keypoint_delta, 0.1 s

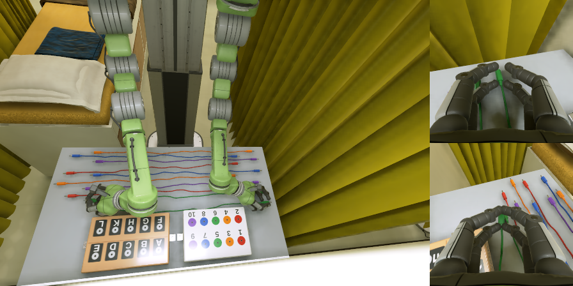R -301 759 203, -76 63 15, 19 0 98, 0, tips 18 -4 144, 18 5 145, -18 7 147, -18 -8 147. L 347 824 242, 86 50 -13, -16 0 -99, 9, tips 18 13 147, 18 -12 147, -18 -12 146, -18 12 146. Base. Camera 851, 14 84 53, 99 -16 0

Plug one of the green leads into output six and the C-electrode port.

R500500500t500534473i500454456m500450452r500550453 L502501501499500495500500504t500500500i500499500m500500501r500502501 B500500500
